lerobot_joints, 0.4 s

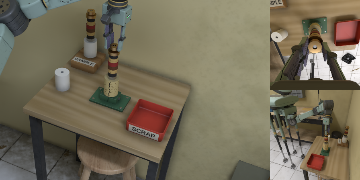R joints -34 111 73 74 73 111 124, 772 -66 261, 0 0 -100, 15 -99 0, 30. Torso joints 559. Camera -56 -686 920, 66 41 -64, 59 -80 10
{"j1.pos": -33.5, "j2.pos": 111.2, "j3.pos": 73.1, "j4.pos": 74.4, "j5.pos": 72.9, "j6.pos": 110.9, "j7.pos": 124.0, "grip.pos": 25, "t1.pos": 559.5}

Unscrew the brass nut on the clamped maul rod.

{"j1.pos": -34.5, "j2.pos": 114.9, "j3.pos": 77.7, "j4.pos": 74.3, "j5.pos": 68.4, "j6.pos": 107.4, "j7.pos": 70.4, "grip.pos": 19, "t1.pos": 559.4}
